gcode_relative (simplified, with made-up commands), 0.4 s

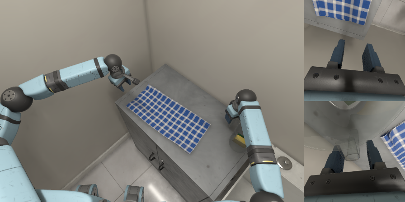R 506 -729 1008, 0 -1 -100, -33 94 0, 49. L 643 -183 1112, 8 -7 -99, -76 64 -11, 40. Camera 78 -403 1839, 54 9 -84, 4 -100 -8

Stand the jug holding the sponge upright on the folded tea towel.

T1 G91 G1 X-13.4 Y-4.7 Z-4.1
T2 G91 G1 X-0.1 Y-0.2 Z0.0
